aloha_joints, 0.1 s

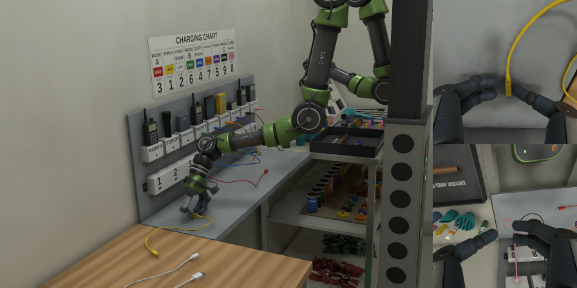R joints 18 -24 135 -34 -86 -108, 338 -357 219, 23 0 -97, 1 100 0, 21, tips 0 -19 130, 12 19 130, -12 18 130. L joints 16 4 74 -41 -62 -94, 492 396 7, 12 0 -99, 9 100 1, 20, tips 0 19 129, 12 -18 130, -12 -19 131. Torso joints 816. Base. Camera -281 1555 646, 48 -83 -27, -87 -49 -6
[0.272, 0.068, 1.293, -0.707, -1.079, -1.636, 0.16, 0.000, 0.019, 0.129, 0.012, -0.018, 0.130, -0.012, -0.019, 0.131, 0.307, -0.417, 2.353, -0.600, -1.503, -1.882, 0.17, 0.000, -0.019, 0.130, 0.012, 0.019, 0.130, -0.012, 0.018, 0.130, 0.816, 0.000, 0.000, 0.000]

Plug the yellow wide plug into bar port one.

[0.257, 0.062, 1.303, -0.707, -1.093, -1.627, 0.16, 0.000, 0.019, 0.129, 0.012, -0.018, 0.130, -0.012, -0.019, 0.131, 0.308, -0.417, 2.354, -0.600, -1.502, -1.882, 0.17, 0.000, -0.019, 0.130, 0.012, 0.019, 0.130, -0.012, 0.018, 0.130, 0.816, 0.000, 0.000, 0.000]
